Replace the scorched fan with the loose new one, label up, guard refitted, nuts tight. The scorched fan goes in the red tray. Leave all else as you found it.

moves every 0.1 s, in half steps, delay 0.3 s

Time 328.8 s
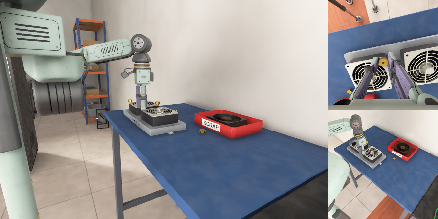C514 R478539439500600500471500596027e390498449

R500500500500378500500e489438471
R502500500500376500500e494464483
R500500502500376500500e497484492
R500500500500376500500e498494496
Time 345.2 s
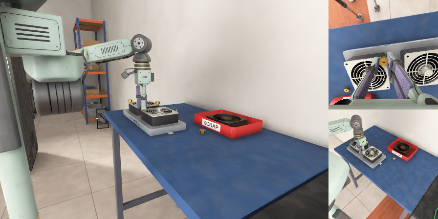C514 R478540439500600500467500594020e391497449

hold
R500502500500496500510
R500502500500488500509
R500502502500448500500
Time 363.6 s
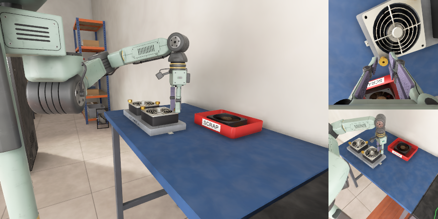C514 R514539428500600500479500598029e431497458

R500500500500380502500e497478494
R500500500500380500500
R502500500500378500500e498498500
R500500500500378500500e498502500
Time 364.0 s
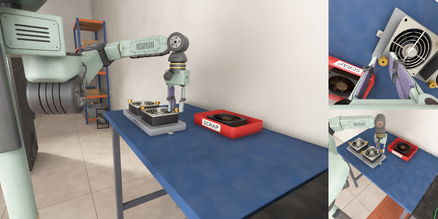C514 R514539428500600500411500546029e428487455

R500500500498378500500e504510502
R500500500500378500500e500506502
R500500500500378500500e500504502
R500500500500380502500e500498500
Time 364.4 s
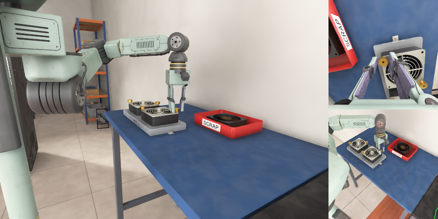C514 R514539428500600500408500460029e428485455

R500500502500376500500e498494498
R500500500500378500500e500504502
R500500500500376500500e498498500
R500500500500376502500e500504502
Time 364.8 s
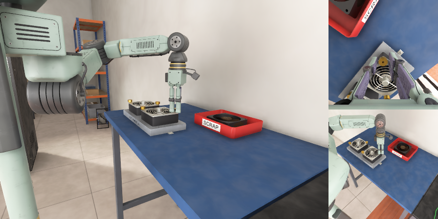C514 R514539428500600500473500404029e428486455

R498500500500378502500e498496498
R500500500500378500500e500506502
R500500500500380500500e500500500
R500500498500378500500e502502500
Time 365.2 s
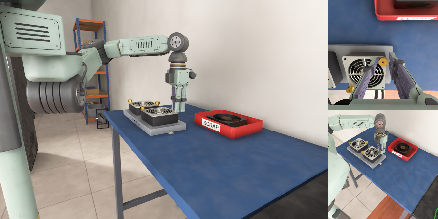C514 R514539428500600500558500419029e428486455

R500500500500376502500e500494498
R500500500500376502500e502500500
R500500500500386502484
R500500500500428500500
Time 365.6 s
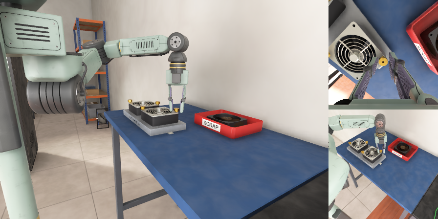C514 R514539428500600500600500493029e428486455

R500500500500482500500
R500500500500548500500e505526511
R500500500500596498500
R500500500500618498500
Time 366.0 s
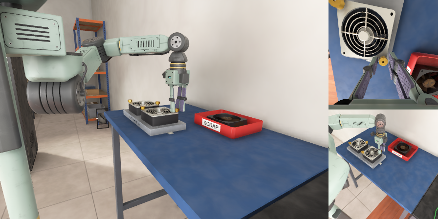C514 R514539428500600500577500564026e427483454

R502500500500622500500
R502500500500622500490
R502502500498622498500e504516504
R500502500498622498500
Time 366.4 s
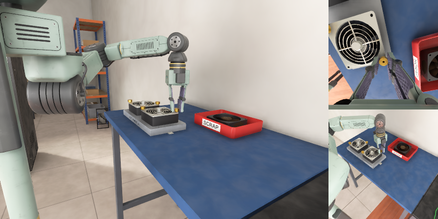C514 R514539428500600500599500514020e428490456

R500502500500620498500e498500500
R500502498500622498500
R500502498500624500500e496496500
R500502498498622500500e500502500
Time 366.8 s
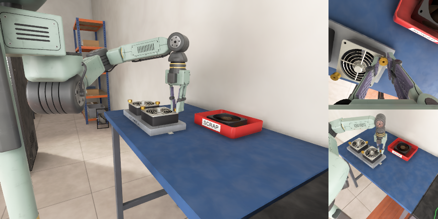C514 R514539429500600500573500432020e430495458

R500502498498622500500e498492498
R500502498498622500500
R500502498500622500500e502500500
R500502498500624500500e500500500
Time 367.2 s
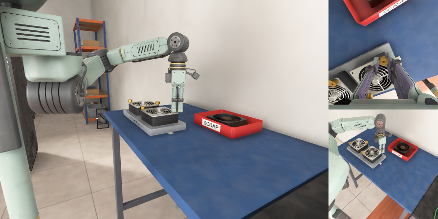C514 R514539429500600500493500400020e430495458

R500502498498622500500e496496500
R498502500498620500500e498502500
R498502500500624500500e496498500
R498502500500624500500e500502500
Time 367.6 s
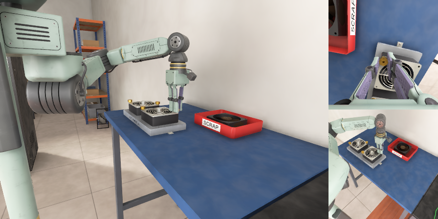C514 R514539429500600500418500443020e430495458

R498502500500624500500e502506502
R500502500500624500500e498502502
R500502500500622498500e498500500
R500502500498622498500e496500500
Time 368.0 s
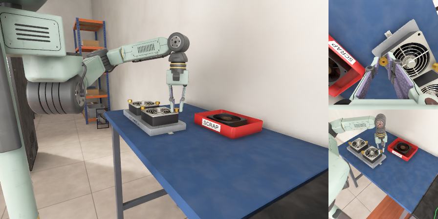C514 R514539428500600500404500527020e430494458

R500502500498614500500
R500502500500572500500
R500502500500528500500
hold
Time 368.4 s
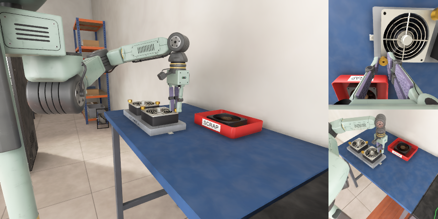C514 R514539428500600500460500592020e430495458

hold
R500502500500496500510
R500502500500486500509e496490498
R500502500500446500500
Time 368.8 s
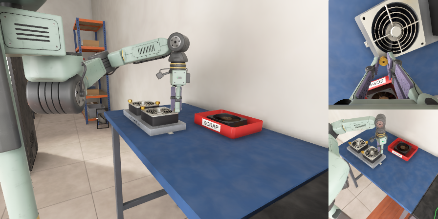C514 R514539428500600500492500600020e431497458

R500500500500404500500
R500500502500384500500
R500500500500380500500
R500498500500378500500e491464487
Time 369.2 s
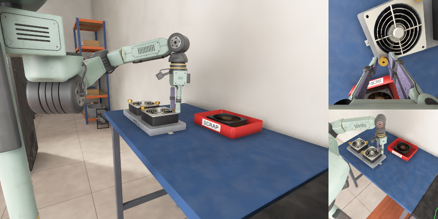C514 R514540428500600500476500597029e430495458

R500498500500378500500e495482493
R500500502500376500500e500492496
R500502500500380500500e500496498
R500500500500378500500e502506502
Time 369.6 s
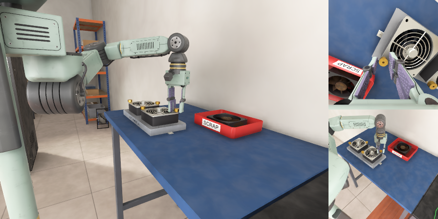C514 R514540428500600500411500545029e428487455

R500500500500378500500e500500500
R500500500500378500500e500502500
R500500500500376502500e498494498
R500500500500378500500e502506502
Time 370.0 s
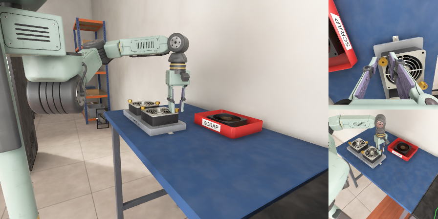C514 R514540428500600500409500459029e428486455

R500500500500378500500e498494498
R500500500500380500500e500502500
R500498502500378502500e500500500
R500500500500378500500e502506502
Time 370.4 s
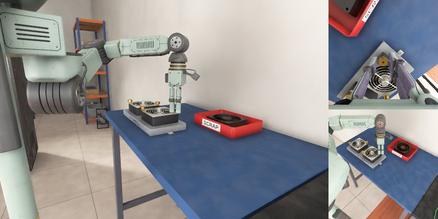C514 R514540428500600500475500403029e428486455

R500500500500376500500e498496500
R500500500500376500500e500498500
R500500500500378502500e502504502
R500502500500380502500e500502500
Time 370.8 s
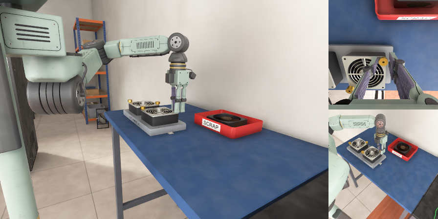C514 R514540428500600500558500419029e428486455

R500500500500380500500e500502500
R500498500500380500500e498494498
R500500500500388500484
R500502500500428500500
